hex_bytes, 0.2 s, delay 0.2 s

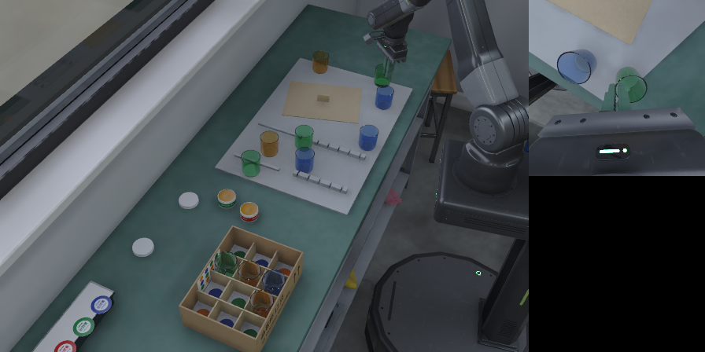R 391 1163 1579, 0 100 0, -33 0 94, 4. Base. Camera 2066, -1 72 69, 100 1 0

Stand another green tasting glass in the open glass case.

8F973F662800800800FFF800800800
